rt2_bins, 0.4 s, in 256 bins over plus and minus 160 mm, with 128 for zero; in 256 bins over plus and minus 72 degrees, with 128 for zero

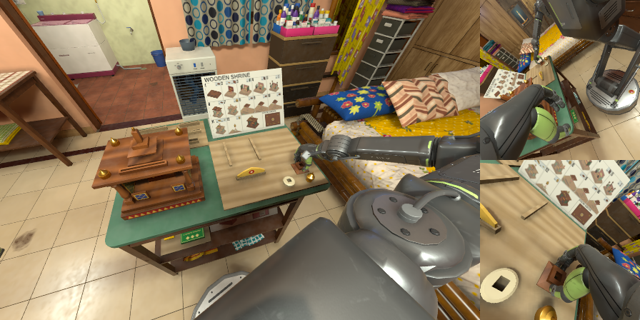R 329 -532 793, 0 0 -100, 95 -30 0, 32, tips 15 22 125, 24 69 126, 7 70 126, -10 40 66, -21 39 59. L 366 290 1040, -2 1 -100, 23 97 0, 33, tips 15 -23 124, 24 -71 125, 6 -71 126, -10 -40 66, -21 -39 60. Base. Head -34 48. Camera 86 -45 1351, 56 -37 -74, -56 -83 0

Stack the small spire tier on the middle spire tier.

0 132 138 156 128 128 128 214 129 141 123 127 123 126 127 122 126 128 128 124 129 129 125 128 128 128 128 128 128 167 128 128 128 128 128 128 128 128 128 128 128 128 128 128 128 128 128 128 128 128
